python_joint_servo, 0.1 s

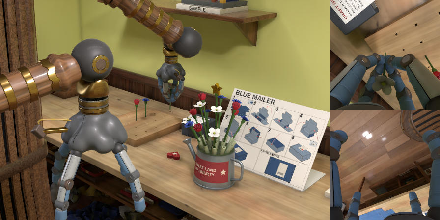R joints 66 61 -97 130 63 -103 -27, 498 -233 327, 0 0 -100, 0 100 0, 195, tips 0 -110 179, 109 0 179, 0 109 179, -109 0 179. L joints 42 56 95 85 -54 -78 -38, 75 876 149, -4 9 -99, 6 -99 -10, 0, tips 0 10 178, 10 0 179, 0 -10 179, -10 0 179. Torso joints 580. Camera 1037 -910 816, -46 82 -34, 87 49 2
right.servo_j([1.151, 1.058, -1.698, 2.268, 1.092, -1.805, -0.477])
right.gripper.move(0.195)
right.move_thumb(0.000, -0.110, 0.179)
right.move_index(0.109, 0.000, 0.179)
right.move_middle(0.000, 0.109, 0.179)
right.move_ring(-0.109, 0.000, 0.179)
left.servo_j([0.737, 0.971, 1.655, 1.490, -0.939, -1.361, -0.660])
left.gripper.move(0.000)
left.move_thumb(0.000, 0.010, 0.178)
left.move_index(0.010, 0.000, 0.179)
left.move_middle(0.000, -0.010, 0.179)
left.move_ring(-0.010, 0.000, 0.179)
torso.move(0.580)

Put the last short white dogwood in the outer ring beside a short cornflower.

right.servo_j([1.152, 1.056, -1.699, 2.272, 1.091, -1.805, -0.474])
left.servo_j([0.577, 0.966, 1.689, 1.614, -0.939, -1.361, -0.634])
left.move_thumb(0.000, 0.002, 0.174)
left.move_index(0.000, 0.000, 0.173)
left.move_middle(-0.001, 0.001, 0.172)
left.move_ring(0.001, 0.000, 0.173)
torso.move(0.581)
